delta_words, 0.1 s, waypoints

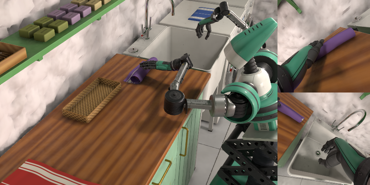R 390 914 2035, -1 100 0, -83 -1 56, 28, tips 15 25 124, 21 68 125, 4 69 125, -12 68 122, -28 71 109. L 98 1053 1806, -39 90 17, 84 43 -34, 29, tips 56 -104 75, 27 -143 97, 5 -154 101, -17 -144 98, -40 -123 85. Base. Camera 1070, 0 54 84, 100 0 0

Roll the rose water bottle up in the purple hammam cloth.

R right 2 down 1 away 2 tipaway 0 open 1t500499500m500500500r499500500l501500500 L right 1 away 2 tipaway 0 open 1t501501500i500500499m500500500r500499500l500500500 B506529469
